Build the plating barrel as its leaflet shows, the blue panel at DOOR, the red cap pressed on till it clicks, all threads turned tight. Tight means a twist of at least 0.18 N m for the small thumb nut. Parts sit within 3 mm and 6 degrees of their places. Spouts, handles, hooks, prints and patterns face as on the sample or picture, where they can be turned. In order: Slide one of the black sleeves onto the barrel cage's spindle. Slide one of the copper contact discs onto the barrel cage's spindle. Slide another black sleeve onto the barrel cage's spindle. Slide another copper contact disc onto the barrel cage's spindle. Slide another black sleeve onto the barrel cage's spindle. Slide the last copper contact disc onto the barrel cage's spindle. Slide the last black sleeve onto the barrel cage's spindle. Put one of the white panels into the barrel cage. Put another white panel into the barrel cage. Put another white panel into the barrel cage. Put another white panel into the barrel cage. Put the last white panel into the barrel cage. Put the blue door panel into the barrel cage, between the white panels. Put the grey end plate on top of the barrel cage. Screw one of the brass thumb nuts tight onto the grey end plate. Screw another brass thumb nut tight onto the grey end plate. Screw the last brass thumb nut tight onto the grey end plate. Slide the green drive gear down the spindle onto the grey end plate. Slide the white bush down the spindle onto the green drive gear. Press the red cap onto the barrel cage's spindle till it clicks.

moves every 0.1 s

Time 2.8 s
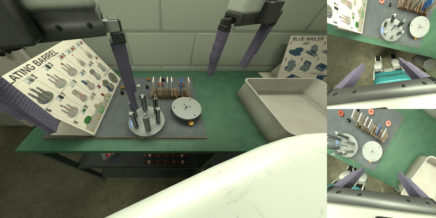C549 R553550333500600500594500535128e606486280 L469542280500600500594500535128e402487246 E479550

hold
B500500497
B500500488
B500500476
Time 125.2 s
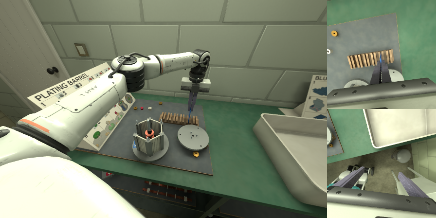C538 R615554246500600500584500446128e604491172 L538596369500600500598500479003e475529327 E532538

L500472500
L498464500
L486461498500499500500
L472465497500497500500
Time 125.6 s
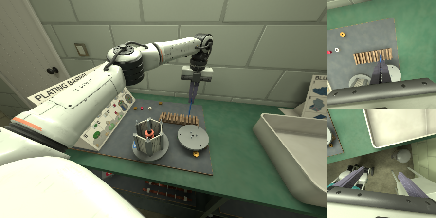C538 R615554246500600500584500446128e603491172 L535581368500600500598500479003e473523326 E532538

L459473496500496500500
L453480494499496500500
L451483491499496500500e446488504
L451484488499496500500e447489499
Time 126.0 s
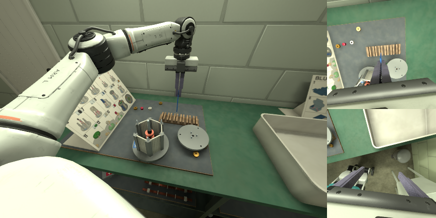C538 R615554246500600500584500446128e604491172 L519572367501600501599499485003e451516329 E532538

L452484483499496501500
L454484479499496501500
L457483475499495501500
L459484471499495501500
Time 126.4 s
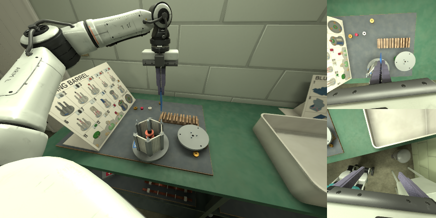C538 R615554246500600500584500446128e604491172 L495563357501600501600500492003e428514327 E532538

L463485467499496500500
L466486463499496500500
L467490460499495501500e466502485
L470496459499496501500e468503484
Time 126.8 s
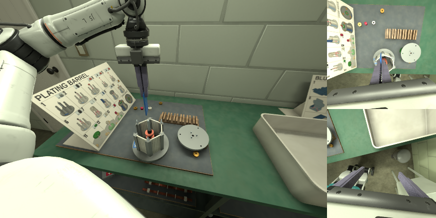C538 R615554246500600500584500446128e604491172 L480558341501600502600499499003e411515321 E532538

L476509463498497501500
L481521470498497501500
L489522483
L496517494499499500500
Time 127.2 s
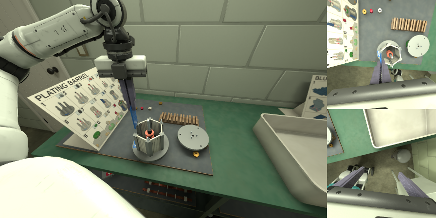C538 R615554246500600500584500446128e604491172 L471564329500600501600500503003e401521316 E532538

L500509499
L501503500
hold
hold
L500500500
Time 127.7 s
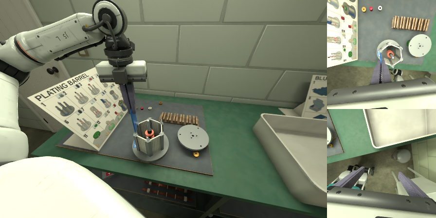C538 R615554246500600500584500446128e604491172 L471567329500600500600500503003e400522316 E532538

L500502500
L499505500
L499506500
L500505500
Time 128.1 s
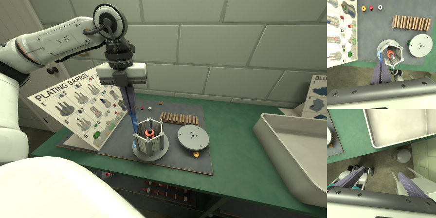C538 R615554246500600500584500446128e604491172 L471569329500600500600500503003e400523316 E532538

L500505500
L500506500
hold
hold
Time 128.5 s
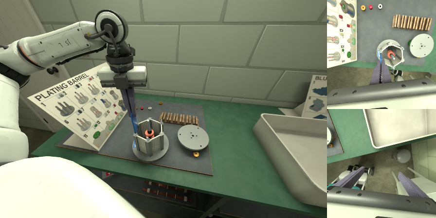C538 R615554246500600500584500446128e604491172 L471571329500600500600500503003e399524316 E532538

hold
L500505500
L500512500
L500521500
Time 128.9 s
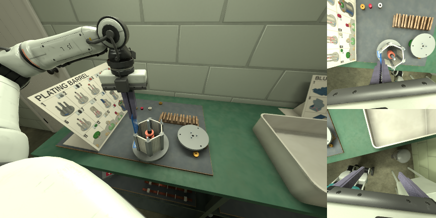C538 R615554246500600500584500446128e604491172 L471574329500600500600500503003e399525316 E532538

L500528500
L500531500
L500531500
L500530500
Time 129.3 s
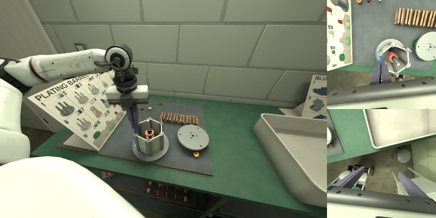C538 R615554246500600500584500446128e604491172 L471588329500600500600500503003e398529316 E532538

L500527500
L500518500
L500510500500500500510e499498499
L500505500e499497499
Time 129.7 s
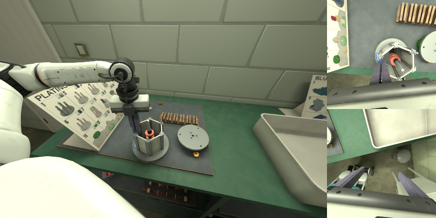C538 R615554246500600500584500446128e604491172 L471595329500600500600500503003e397531316 E532538

hold
hold
hold
hold
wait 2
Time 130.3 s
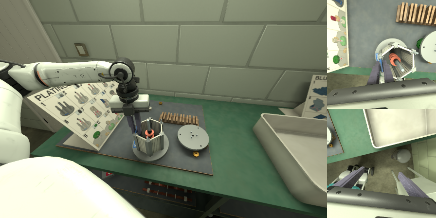C538 R615554246500600500584500446128e604491172 L471595329500600500600500503013e397530315 E532538

L500492500
L500483500500500500539
L501471500
L502459500
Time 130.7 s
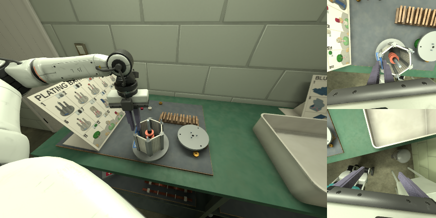C538 R615554246500600500584500446128e604491172 L471590329500600500600500503013e397529315 E532538

L504451500
L508449500500499500500
L518452501500497500500e522473508
L528459502500496500500e531469510
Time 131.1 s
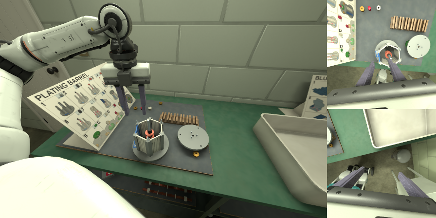C538 R615554246500600500584500446128e604490172 L474568329501600500600499505052e404520318 E532538

L540478503500494501500
L549498503500492500500
L550515504500492500500
L547526504500493499500
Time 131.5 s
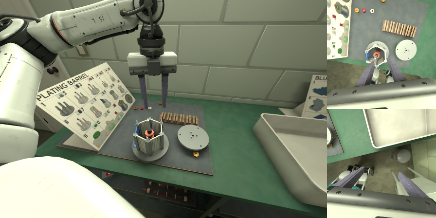C538 R615554246500600500584500446128e603491172 L495563330499600500599501516052e422511324 E532538

L545532503500494499500e536499510
L543534503500494499500
L543535504501493499500
L543536504501493499500
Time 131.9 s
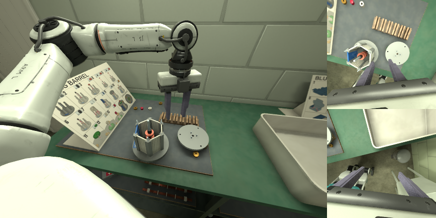C538 R615554246500600500584500446128e604491172 L514577331499600500597501526052e440512328 E532538

L542536503500494499500
L541536503500494499500
L537537503501494499500
L530537503501495499500
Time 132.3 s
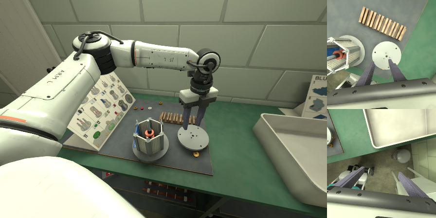C538 R615554246500600500584500446128e603491172 L532592332499600500594501535052e458518329 E532538

L518530503
L507521502
L501510501
L500503500
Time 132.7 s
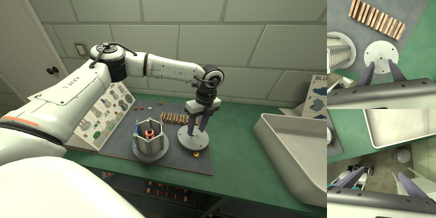C538 R615554246500600500584500446128e604491172 L537601332500600500593500537052e463523330 E532538

hold
hold
L500501500
L500503500
L500505500
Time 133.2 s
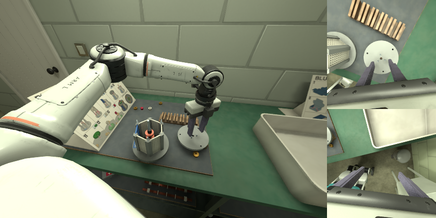C538 R615554246500600500584500446128e604491172 L537602333500600500593500537052e463524330 E532538

L500505500
L500505500
L500506500e501500500
L500506500e503498499
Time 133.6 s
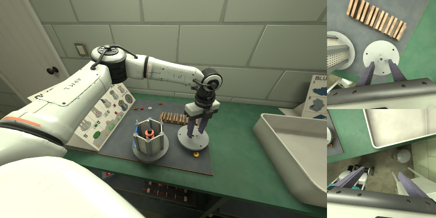C538 R615554246500600500584500446128e604491172 L537605333500600500593500537052e463524330 E532538

L500505500e501501500
L500505500
L500505500
L500506500
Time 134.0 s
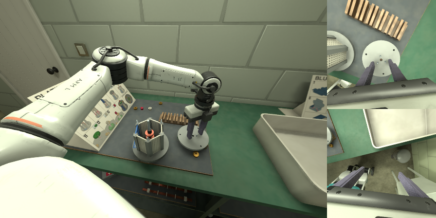C538 R615554246500600500584500446128e604491172 L537607332500600500593500537052e463525330 E532538

L500506500
L500506500
L500505500
L500503500500499500500
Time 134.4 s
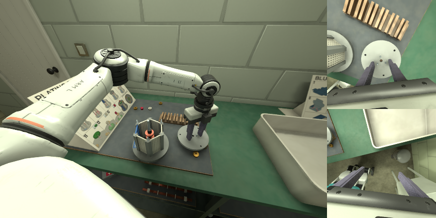C538 R615554246500600500584500446128e604491172 L537610333500600500593500537052e464526330 E532538

hold
hold
L500500500500500500464
hold
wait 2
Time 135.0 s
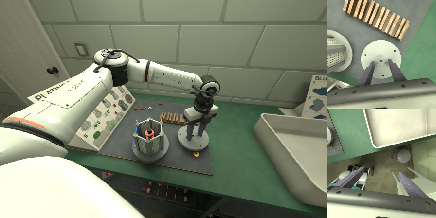C538 R615554246500600500584500446128e604491172 L537610333500600500593500537044e464527330 E532538

hold
hold
hold
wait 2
L500493500
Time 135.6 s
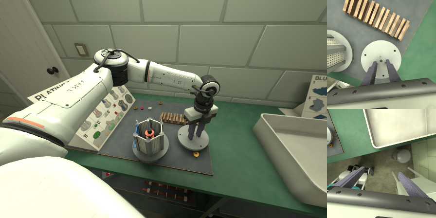C538 R615554246500600500584500446128e604491172 L537610332500600500593500537035e464527330 E532538

L500485500
L498473500500501500500
L494463499
L487456498500502500500
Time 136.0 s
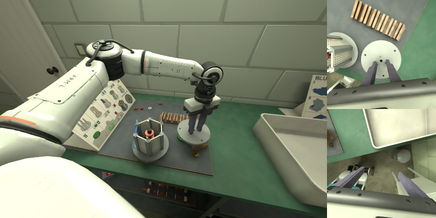C538 R615554246500600500584500446128e604491172 L535597332500600500593500536035e461522329 E532538

L480456498500504500500
L472460497500506500500e473480497
L466464496500506501500
L461470495500507501500
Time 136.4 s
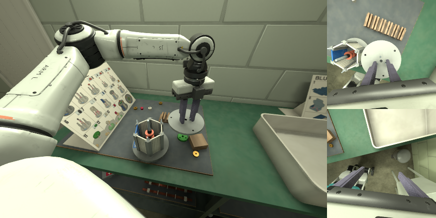C538 R615554246500600500584500446128e604491172 L522580331500600501596499528035e449513328 E532538

L458475495499508500500
L456478495499508500500
L455480495500509501500
L454483495500509501500
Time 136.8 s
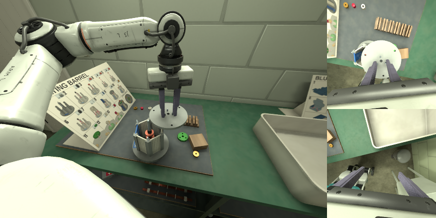C538 R615554246500600500584500446128e604491172 L505571329501600500599499516035e430512326 E532538

L454487495500508501500e459504489
L458497495500508501500e462508489
L465507495499507501500e468513491
L479512498499504501500e480510494
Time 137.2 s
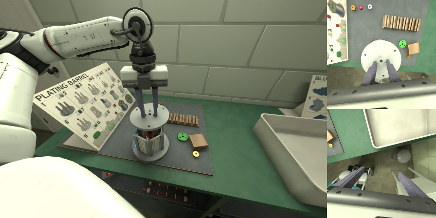C538 R615554246500600500584500446128e604491172 L487570327501600500600499504035e413517322 E532538

L492513499e492506498
L499507500
L500502500
hold
L500499500
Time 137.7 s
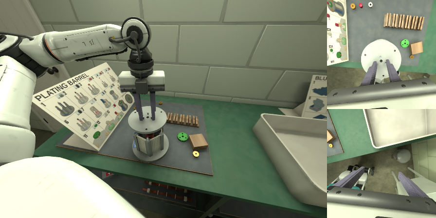C538 R615554246500600500584500446128e604491172 L485574327500600500600500503035e411518322 E532538

hold
L500501500501500500500
L500504500501500499500
L500505500
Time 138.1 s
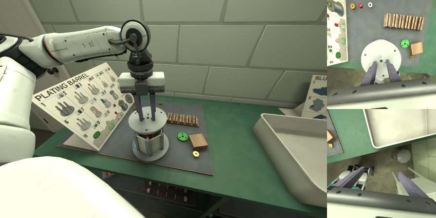C538 R615554246500600500584500446128e604491172 L485574327501600501600499503035e410519321 E532538

L500505500
L500505500
L500505500
L500504500
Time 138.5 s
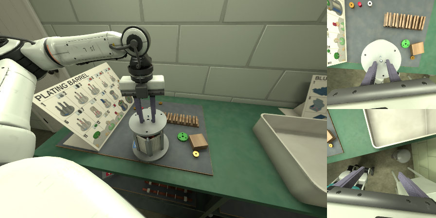C538 R615554246500600500584500446128e604491172 L485577327501600501600499503035e410520322 E532538

L500504500
L500505499
L500505499
L500505500
